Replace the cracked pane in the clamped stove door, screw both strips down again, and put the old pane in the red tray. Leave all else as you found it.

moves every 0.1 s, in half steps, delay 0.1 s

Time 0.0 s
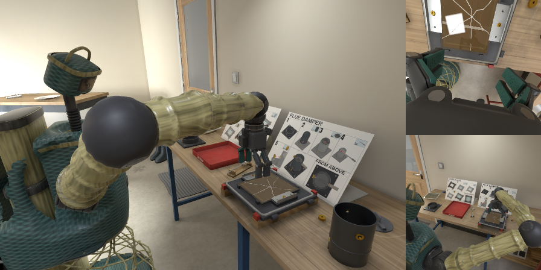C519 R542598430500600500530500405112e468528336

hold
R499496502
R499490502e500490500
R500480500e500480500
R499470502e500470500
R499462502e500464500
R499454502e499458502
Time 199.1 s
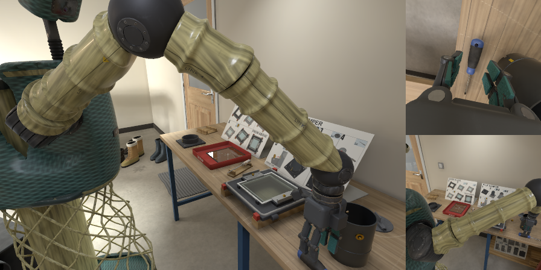C519 R572623363499600500591501541055e482487347

hold
hold
hold
hold
hold
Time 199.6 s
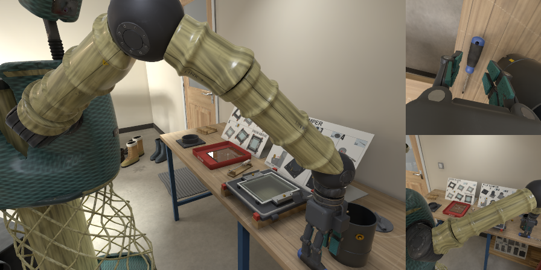C519 R572623363500600501590500544055e482487346

R499498504
hold
hold
hold
R495518506500498500500
R491538511500496500500
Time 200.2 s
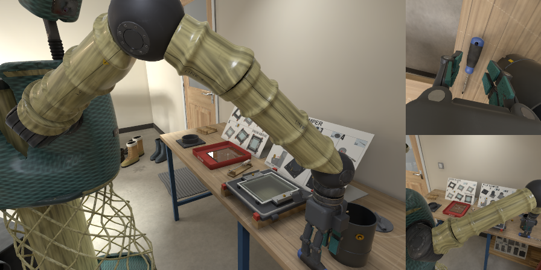C519 R572623363500600500590500544055e482487347

R492548509
R495544506
R497538503
R499532502
R499518502
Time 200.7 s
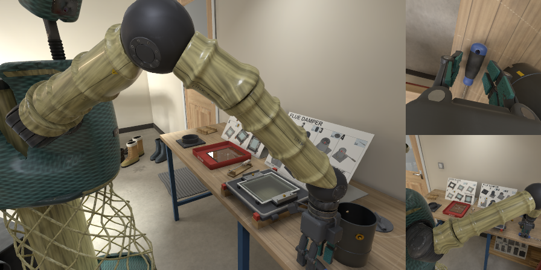C519 R571634365500600501589500545055e486493348

R499506502
hold
R499498502500500500471
hold
R500500500
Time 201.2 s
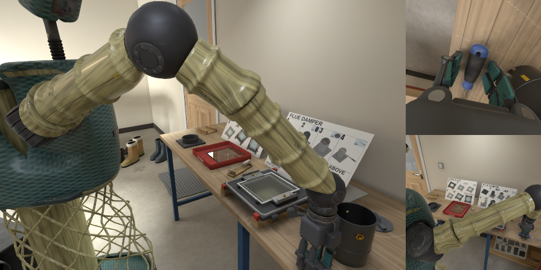C519 R571637365500600501589500545054e487494348

hold
hold
hold
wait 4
R498474499
R497448500500498500500
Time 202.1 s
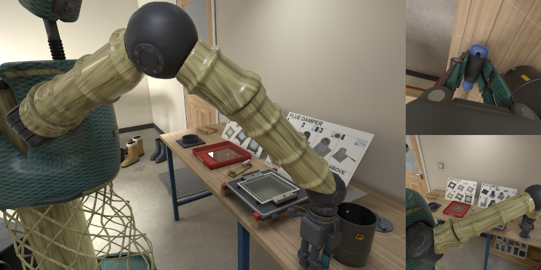C519 R571636365500600501589500545032e487495348

R489426507499496502500
R476418514499494504500
R455418528501488508500
R436424538504480511500
R424430544504476514500
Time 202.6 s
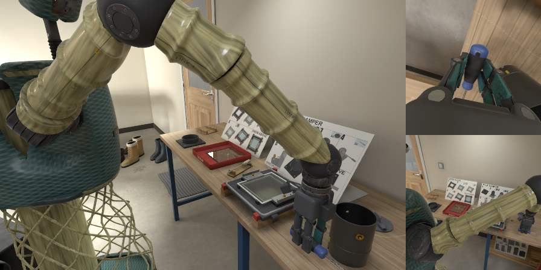C519 R564617369497600501586502552032e479482347

R418436547503476515500
R417440552505474517500
R416442553505472517500
R413446551506472518500
R412450552506470518500
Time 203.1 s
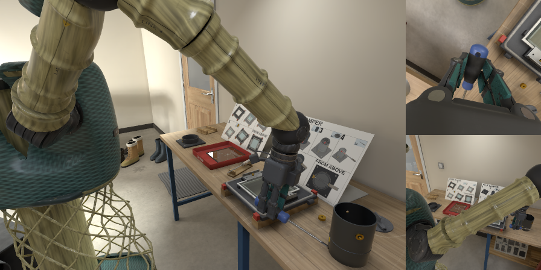C519 R542600382484599503570509571032e468468343

R411456557505468519500
R411460560505464522500e483486496
R409470563507460523500
R409480563508456525500
R416494563509452527500
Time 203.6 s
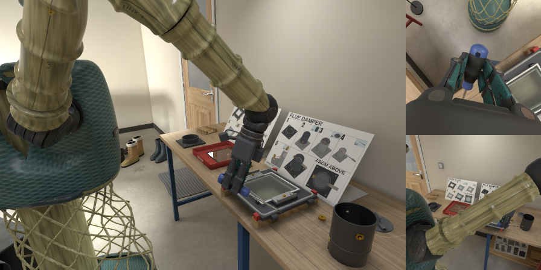C519 R518590398466594500541515590032e461462342

R426506564509448530500
R442518556509446533500
R457526550511446532500
R472530544511446532500
R484532539510448529500
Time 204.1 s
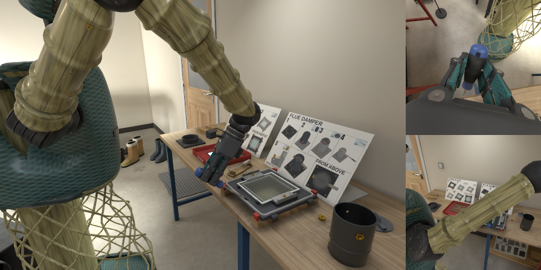C519 R503594412445583485489511599032e472468350

R500534536508454525500
R509534530507462521500
R518534525504478511500
R523532519503492503500
R523518513503498497500
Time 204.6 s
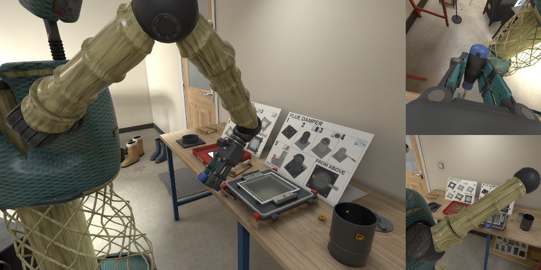C519 R505603421439573471457500590032e487480364

R521502509503500493500
R518488509507500485500
R517482511510500478500
R521478512514500470500
R527476514516500467500
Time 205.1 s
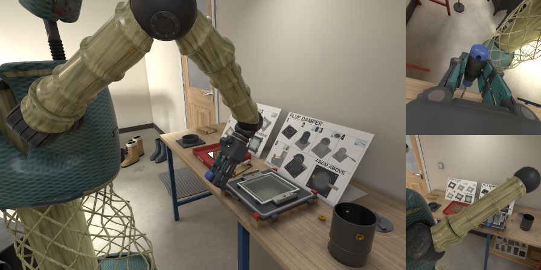C519 R510602423449582475456500590032e487479364

R532474515518500465500
R535476518518500465500
R536480519518500465500e468482464
R538482520518500465500
R538486520518500465500
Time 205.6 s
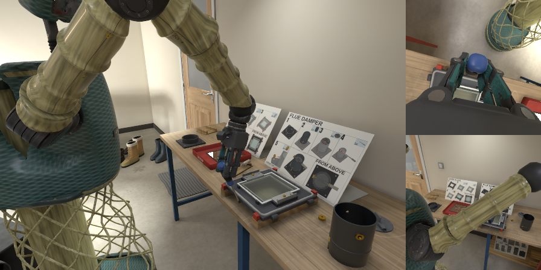C519 R520596428477597489456500590032e477471355

R536488519517500470500
R529492515513500477505
R520494511509500482500
R509496505
R502498501
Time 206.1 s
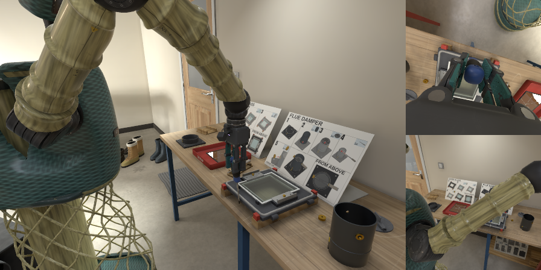C519 R527594431499600500456500590032e472468351

hold
hold
hold
R499498502501500498500
hold
hold
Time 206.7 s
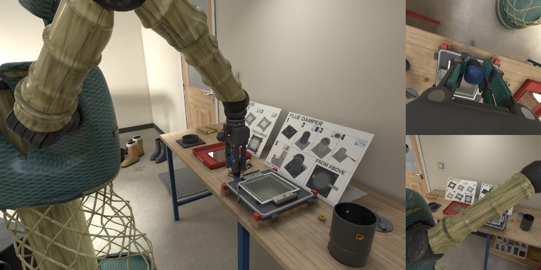C519 R527594431500600500456500590032e472468350

hold
R509500505
R515500507
R518500509
R514500508
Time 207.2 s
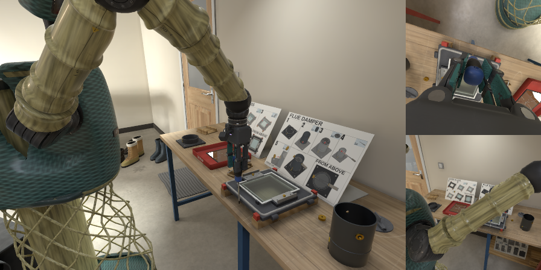C519 R529594432500600500456500590032e473468351

R508498506
R503498503
hold
R500498500501500498490
hold
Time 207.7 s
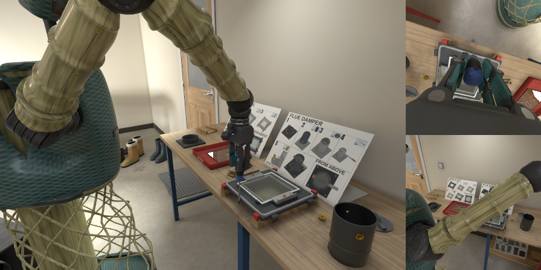C519 R531594433500600500456500590032e474468352

hold
hold
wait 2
R494480498
R491456495
R501432496
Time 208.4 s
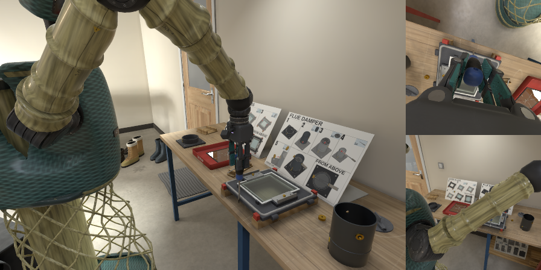C519 R530591433500600501456500590031e473468352

R522424498e480484489
R558446495499502502500e504502501
R587478488e526520513
R601498483e536530519
R602502482e537532522
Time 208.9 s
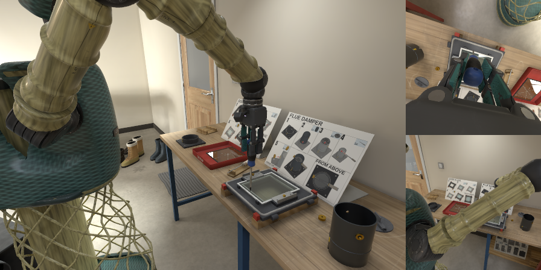C519 R544578430499600500457499590031e471466350

R596500482e535530523
R587500485500502497500e534530522
R568500488
R547502492
R522498498
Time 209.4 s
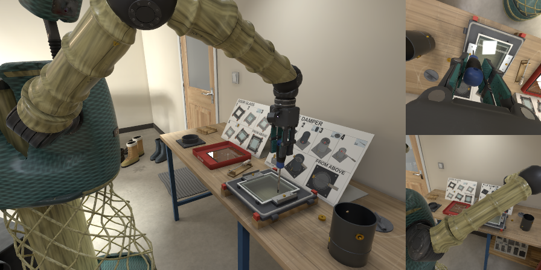C519 R566578425499600501457499590031e480474355

hold
hold
R500500500
hold
hold
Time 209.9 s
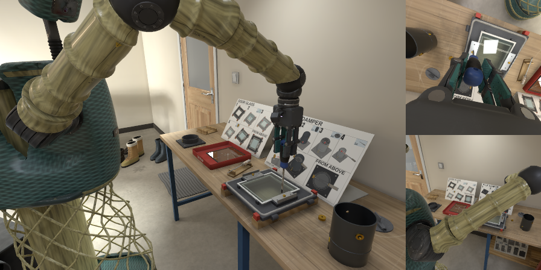C519 R568578425500600500457500590031e481475356

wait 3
R502500501
hold
hold
R499498502e503512490
Re507534475
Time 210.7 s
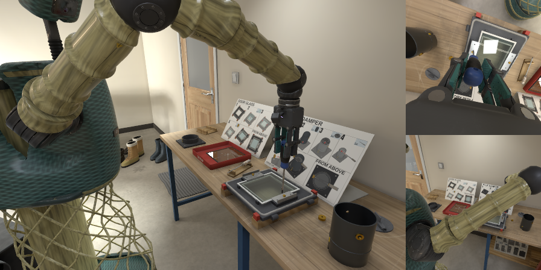C519 R568579425500600500457500590031e481475356

Re509550463
Re511558460
R499500502e512558463
Re511558468
Re511560470
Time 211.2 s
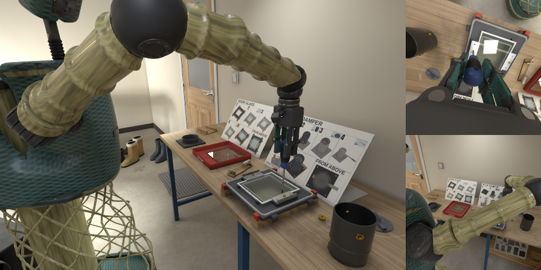C519 R568579425500600500458500591031e483487347

Re511562473
R499500502e510560478
Re511576473
Re510574478
Re510562485
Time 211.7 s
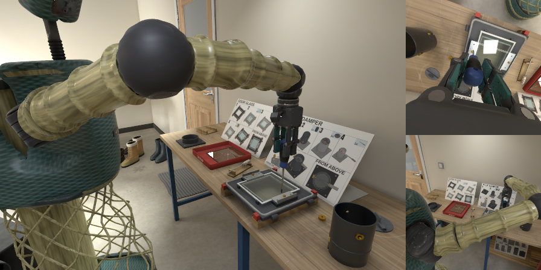C519 R568579425500600500458500591031e485503340

R500500503e508562486
Re509564489
Re509560495
R499500502e508560496
R499500502500498500500e508560499
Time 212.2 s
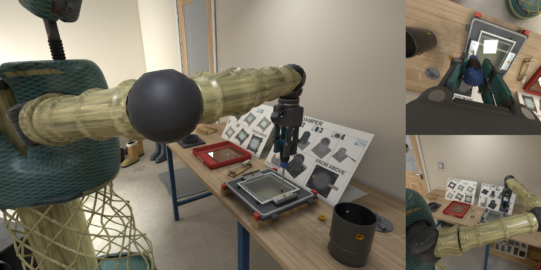C519 R568579425500600500458500591031e487520337

Re507560501
Re509562502
R499498502e506564505
Re505546504
hold
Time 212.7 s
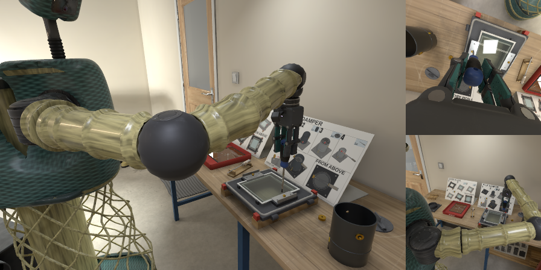C519 R568578425500600500457500590031e489536337

hold
hold
hold
hold
R509508502
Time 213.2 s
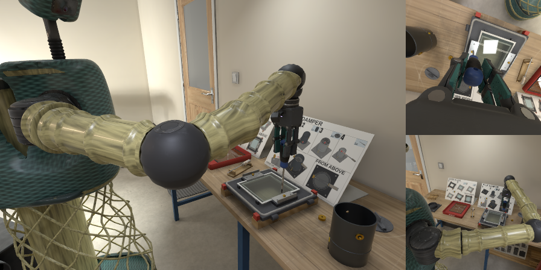C519 R568579425500600500457500590031e489539337

R515516504
R512518504
R506514502
R500510500
R500510500
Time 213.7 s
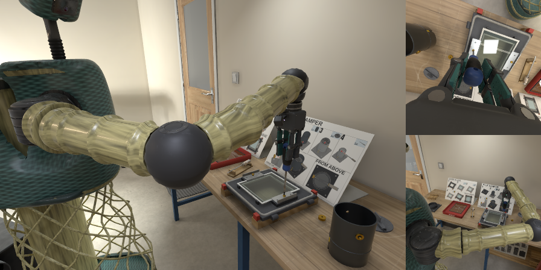C519 R571582425500600500457500590031e490540338

R500508500
hold
hold
R500508500499544502500e500510500
R500508500499588502500e500510503
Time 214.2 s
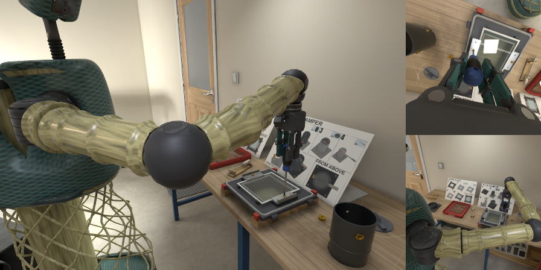C519 R571582425500600500457500590031e490540338

R500508500499604502500e498510499
R500508500502604501500e502502501
R499508502500604500500e500508500
R502508501500606500500e500506500
R502508501502606501500e500506500
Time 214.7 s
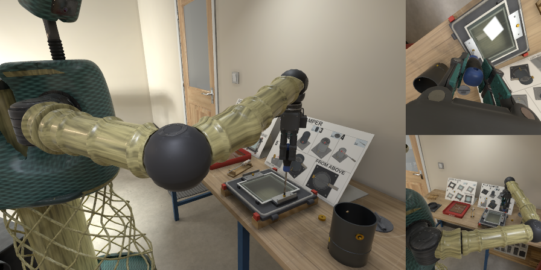C519 R571582425500600500544500590031e490542338

R500508500502604501500e500506500
R500508500500604500500e500506500
R500508500500606500500e500506500
R500508500500606500500e500506497
R500508500500604500500e497504497
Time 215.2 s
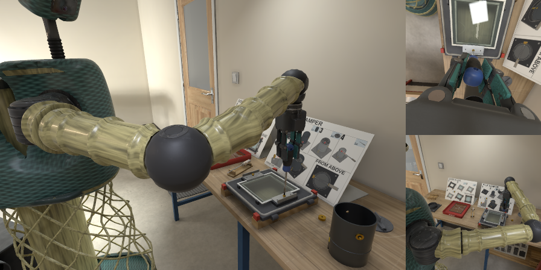C519 R571582425500600500599500513031e490542339

R500508500500604500500e498506496
R500508500500606500500e497502497
R500508500500606500500e500510500
R501508498500604500500e500506500
R500508500500604500500e500508500
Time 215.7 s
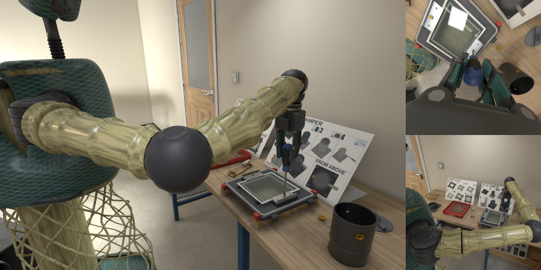C519 R571582425500600500566500425031e490543339

R500508500500604500500e500504500
R500510500500604500500e500504500
R500510500500604500500e500506500
R500510500500604500500e500506500
R500510500500604500500e500506500
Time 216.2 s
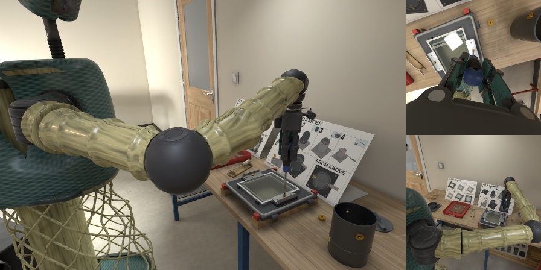C519 R571583425500600500475500403031e490543339

R500510500500606500500e500506500
R500510500500606500500e502504501
R500510500500604500500e502504501
R500510500500604500500e500508500
R500510500500604500500e500506500
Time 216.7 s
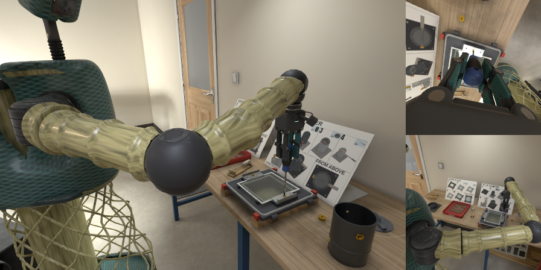C519 R570583425500600500406500467031e490544339

R500510500500598500500e500506500
R502510501500562500500e500506500
hold
hold
R500510500500500500500
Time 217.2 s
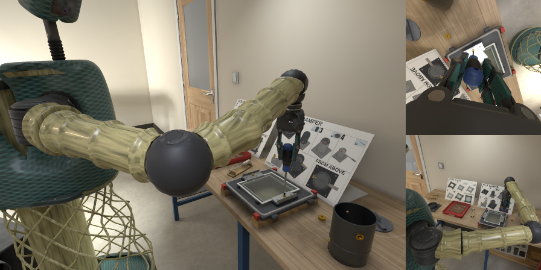C519 R571583425500600500405500532031e490544339

hold
R500508500
R500500500
R500492500500492500500
R500490500500456500500e500466497
R499490502500416500500e500468497
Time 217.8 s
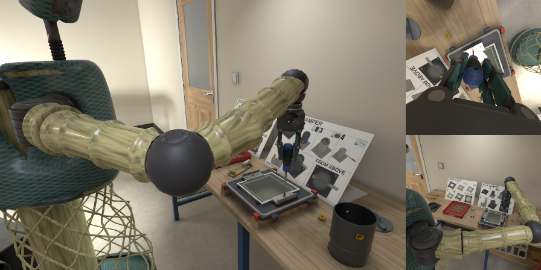C519 R571582425500600500403500526031e490544339

R499494502500398500500e500486497
R499500502500396500500
R500498500500396500500e500498497
R500498500501396498500
R499500502500396500500e500502500
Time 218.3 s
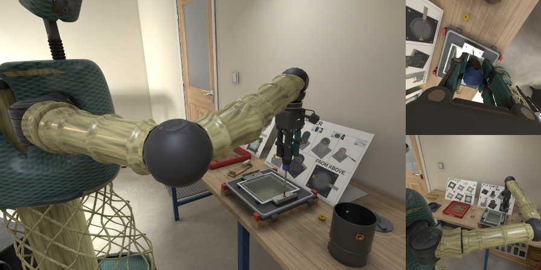C519 R570581425500600500422500437031e490539338

R499496502500396500500
R500500503500396500500e500502500
R502498501501396498500e500504500
R500500500500396500500e498502499
R500498500498396499500e500500500
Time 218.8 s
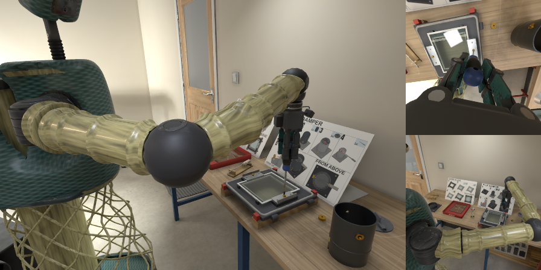C519 R571582425500600500509500400031e490539338

R499498502498396499500
R499500502500396500500e502502501
R499498502500396500500
R499502502500396500500e500502500
R502496501501396498500e502504501
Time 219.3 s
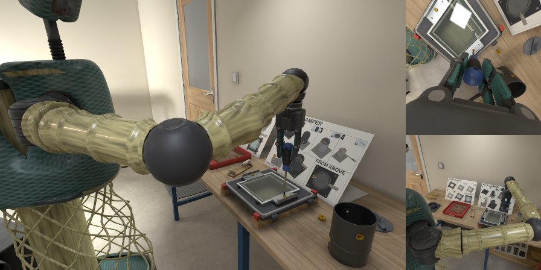C519 R571581425500600500588500452031e490539338

R500500503500396500500
R499498502500396500500e500496500
R499498502500396500500e500504500
R499500502501396498500
R499498502501394498500e500502497
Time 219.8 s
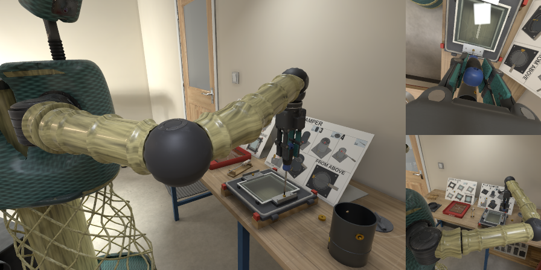C519 R571581425500600500589500546031e490539338

R497498500500394500500
R499500502500404500500e500502500
R500504503500440500500
R499510502500478500500
R500508500
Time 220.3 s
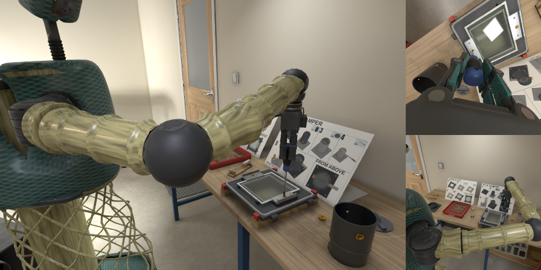C519 R571582425500600500532500595031e490539338

R500506500500508500500
R500506500500544500500e501504498
R500506500500582500500e500504500
R500506500500602500500e501504498
R500506500500606500500e500504500
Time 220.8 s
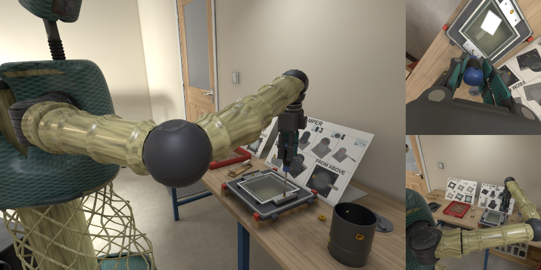C519 R571583425500600500567500574031e490540338

R500506500500606500500e502502501
R500506500499606502500e500502500
R500506500499606502500e500502500
R500506500500606500500e501504498
R500506500500606500500e500504500
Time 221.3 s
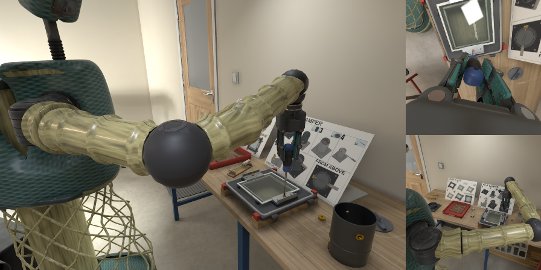C519 R571583425500600500599500486031e490540338

R500506500500608500500e501504498
R500506500499608502500e500502500
R500506500499606502500e498502499
R500506500500606500500e498504499
R499506502500606500500e498506499
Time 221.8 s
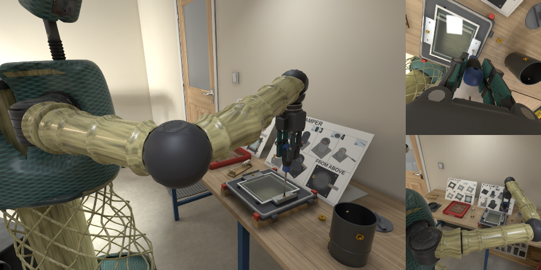C519 R571583425500600500543500410031e490540338

R499506502500606500500e500506500
R500506500500606500500
R500506500502606501500e500502497
R500506500502606501500e500508500
R499506502500606500500
